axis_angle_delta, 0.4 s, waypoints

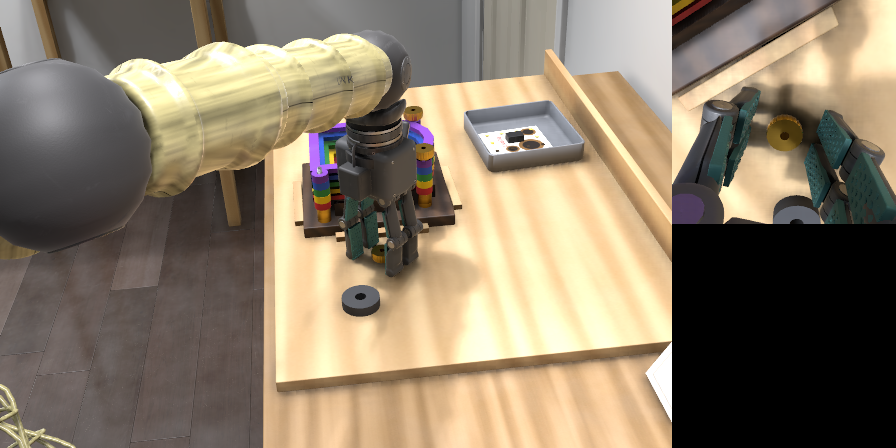R 661 -330 34, 0 0 -100, 39 -92 0, 49. Camera 277 -1131 640, 32 78 -54, 90 -42 -8

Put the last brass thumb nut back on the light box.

position: 0.1 0.0 -0.1; rotation: -0.88 0.47 -0.08 0.2; gripper: 0.0
